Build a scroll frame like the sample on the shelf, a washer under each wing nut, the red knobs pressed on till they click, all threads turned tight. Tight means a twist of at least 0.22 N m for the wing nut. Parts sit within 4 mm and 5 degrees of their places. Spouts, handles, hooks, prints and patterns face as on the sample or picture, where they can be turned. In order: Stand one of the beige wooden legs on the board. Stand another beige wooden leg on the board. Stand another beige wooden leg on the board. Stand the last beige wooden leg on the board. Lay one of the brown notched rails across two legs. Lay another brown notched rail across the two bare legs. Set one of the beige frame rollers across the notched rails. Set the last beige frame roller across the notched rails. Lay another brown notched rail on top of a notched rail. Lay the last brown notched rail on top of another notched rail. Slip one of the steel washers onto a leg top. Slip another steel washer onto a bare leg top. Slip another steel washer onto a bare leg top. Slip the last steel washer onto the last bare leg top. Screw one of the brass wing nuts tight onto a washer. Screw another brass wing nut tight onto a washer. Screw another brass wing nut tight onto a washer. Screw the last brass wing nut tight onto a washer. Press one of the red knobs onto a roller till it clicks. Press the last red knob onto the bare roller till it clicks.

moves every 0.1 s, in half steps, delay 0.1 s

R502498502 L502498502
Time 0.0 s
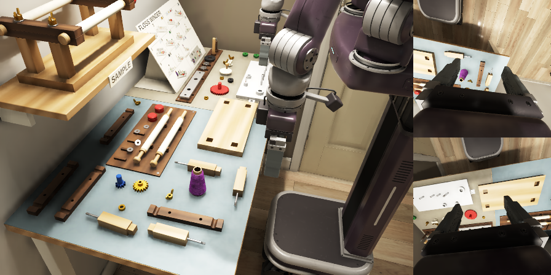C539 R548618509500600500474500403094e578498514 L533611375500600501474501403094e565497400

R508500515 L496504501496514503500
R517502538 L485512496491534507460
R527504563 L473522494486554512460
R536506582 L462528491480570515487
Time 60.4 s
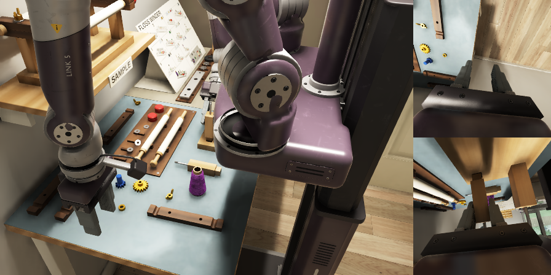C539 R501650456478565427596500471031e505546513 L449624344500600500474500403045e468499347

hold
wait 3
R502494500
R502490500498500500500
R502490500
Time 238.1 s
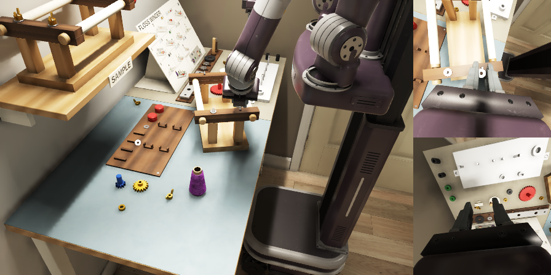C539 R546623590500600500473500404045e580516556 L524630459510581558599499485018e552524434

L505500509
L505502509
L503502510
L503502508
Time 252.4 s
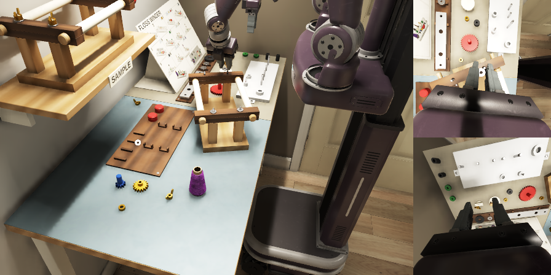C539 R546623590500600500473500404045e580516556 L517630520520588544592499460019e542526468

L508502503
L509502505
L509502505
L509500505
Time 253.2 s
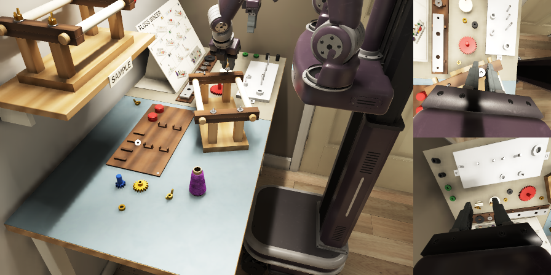C539 R546624590500600500473500404045e580516556 L520632522520588544592499460019e543527469

L502498498
hold
hold
hold
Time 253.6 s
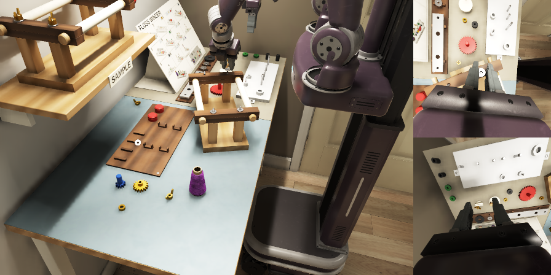C539 R546623590500600500473500404045e580516556 L520632522520588544592499460019e543527469

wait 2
L500492498
L499486494
L487488482500502500500
L478494473
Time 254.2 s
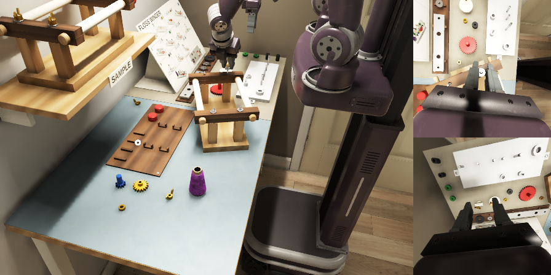C539 R546623590500600500473500404045e580516556 L519630521520588544592499460019e543527468

L483498478
hold
hold
hold
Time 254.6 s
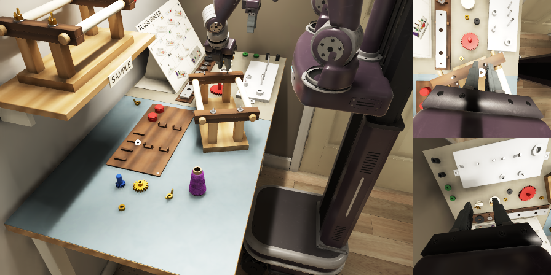C539 R546623590500600500473500404045e580516556 L516630518520588543591499459019e542527467

L502498498
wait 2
L501498496
hold
L502498498
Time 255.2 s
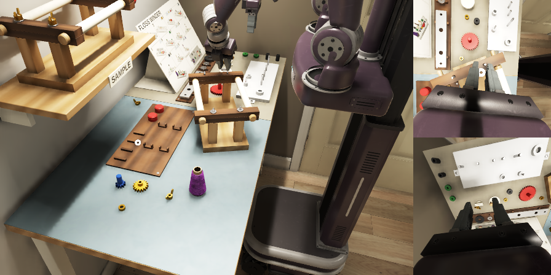C539 R546623590500600500473500404045e580516556 L516630518520588543591499459019e542527466

hold
hold
L504500501
L507500503
L509500505
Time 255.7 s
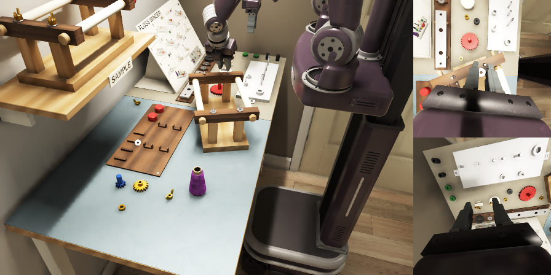C539 R546623590500600500473500404045e580516556 L516630518520588543591499459019e542527467

L509500505
L509502505
L507502507
L507500507500500502500
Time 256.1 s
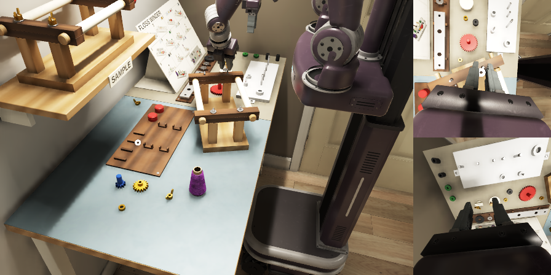C539 R546623590500600500473500404045e580516556 L518631519520588543591499459019e542527467

L509500505
L509500505
L509500505
L505502503
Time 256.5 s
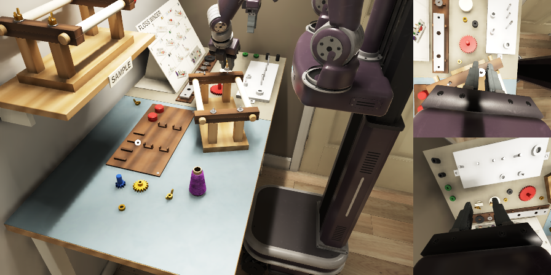C539 R546623590500600500473500404045e580516556 L519631521520588543591500459019e543527468

L502504500
L502504498
L502506498
L502506498
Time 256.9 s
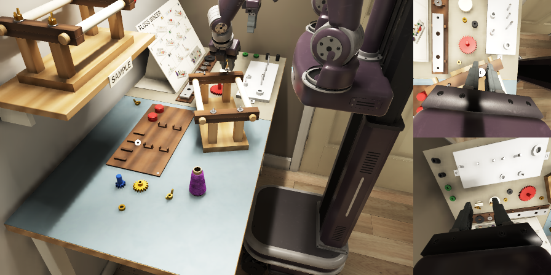C539 R546623590500600500473500404045e580516556 L520632521520588543591500459019e543527469

L502508498
L502508498
L502508498
L502508498
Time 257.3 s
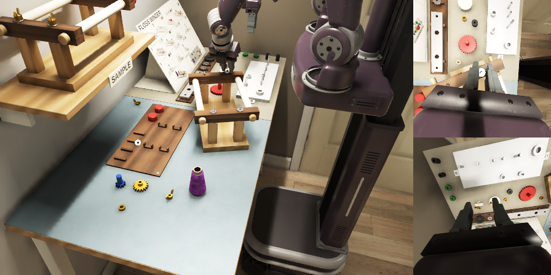C539 R546623590500600500473500404045e580516556 L520635521520588543591500459019e542529470

L502508498
hold
hold
L502498498
hold
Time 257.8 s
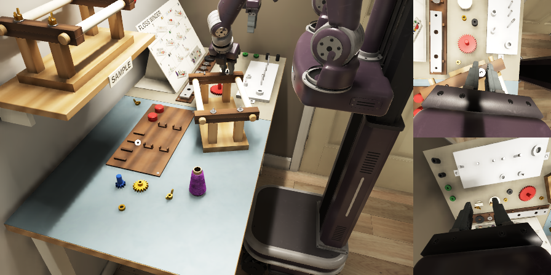C539 R546623590500600500473500404045e580516556 L520635521520588543591500459019e542530470

hold
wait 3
L502498498500500500511
hold
hold
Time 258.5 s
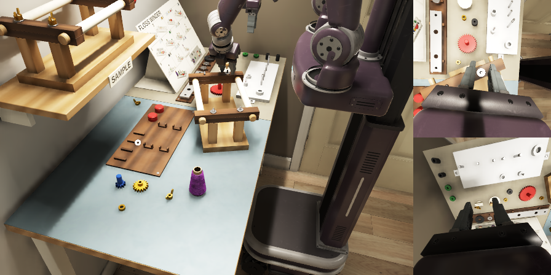C539 R546623590500600500473500404045e580516556 L520635521520588543591500459030e542530470

hold
L502492498
L499480494
L499468492
L499464490
